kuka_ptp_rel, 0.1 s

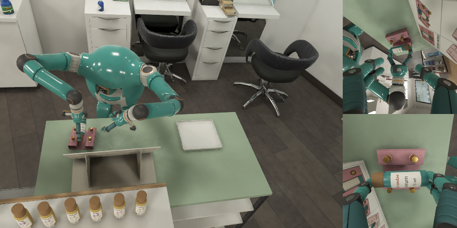R joints 147 57 -102 104 -63 75 59, 482 -69 95, 2 3 -100, -98 -19 -3, 110, tips 0 -64 146, 12 64 147, -12 63 147. L joints 116 64 -51 78 -47 93 36, 530 95 243, -20 -68 -70, 96 -28 0, 68, tips 0 43 146, 12 -42 147, -12 -42 146. Torso joints 355. Base. Camera 1370 344 1265, -69 4 -73, -9 99 13

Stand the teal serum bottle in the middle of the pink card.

R: PTP_REL {A1 -0.62, A2 -0.47, A3 -0.23, A4 -0.18, A5 -0.26, A6 -0.19, A7 0.34}
R: GRIP(95.4)
L: GRIP(68.4)
